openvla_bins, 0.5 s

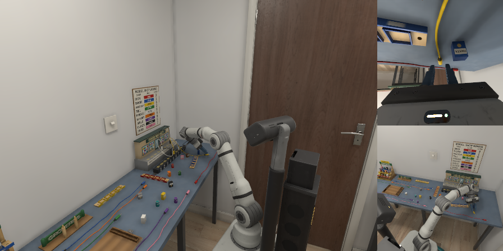R 130 199 1455, 70 66 28, -12 -28 95, 26. Base. Camera 622, -1 -96 -27

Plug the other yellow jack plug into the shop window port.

130 143 133 128 128 128 61 128 128 128
